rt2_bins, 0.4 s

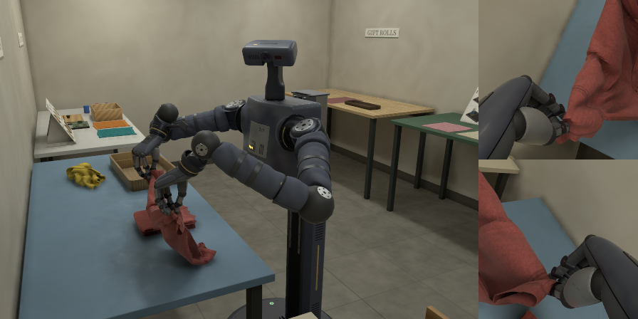R 508 -77 261, 4 1 -100, 94 33 4, 0, tips 14 34 125, 22 49 125, 2 51 127, -12 47 122, -28 49 110. L 539 224 261, 3 -2 -100, -64 76 -4, 0, tips 15 -37 125, 22 -53 126, 4 -51 127, -13 -47 122, -28 -49 109. Base. Camera 905 1227 724, -48 -83 -30, -87 50 -1

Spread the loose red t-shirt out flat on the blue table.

0 88 130 182 130 123 127 255 128 128 128 128 128 128 128 128 128 128 128 128 128 128 128 89 137 179 126 125 123 255 128 128 128 128 128 128 128 128 128 128 128 128 128 128 128 128 128 128
